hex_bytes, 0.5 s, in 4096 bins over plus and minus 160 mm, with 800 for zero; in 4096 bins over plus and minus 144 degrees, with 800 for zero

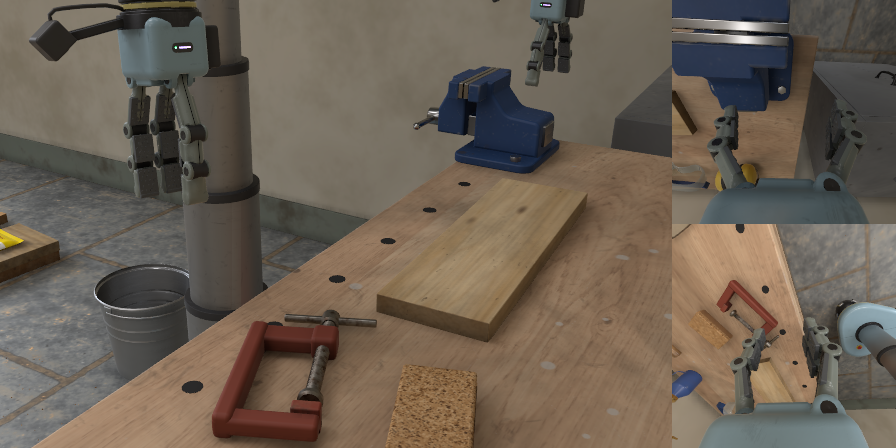R -140 238 633, 5 99 -16, -64 15 75, 50. L 343 276 1257, 0 100 0, 52 0 85, 104. Camera 393, 0 39 92, 100 0 0

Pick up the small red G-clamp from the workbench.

7545CEA6D7F1820650858800800800800800800000
